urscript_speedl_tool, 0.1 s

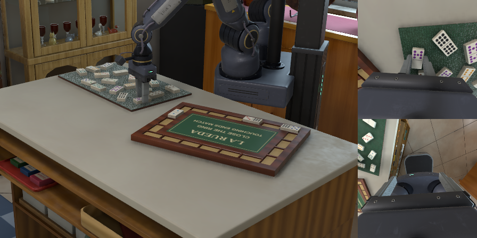R 64 397 2301, 0 100 0, 35 0 94, 110. L -106 688 1860, 0 100 0, -54 0 84, 28. Base. Camera 713, 1 38 92, 100 -3 0

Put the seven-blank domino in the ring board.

speedl(in_tool([0.000, 0.000, 0.000, 0.00, 0.00, 0.00]), a=5) # right
rq_move(0) # right
speedl(in_tool([0.000, 0.000, 0.000, 0.00, 0.00, 0.00]), a=5) # left
rq_move(221) # left
set_base([0.000, 0.000, 0.00])
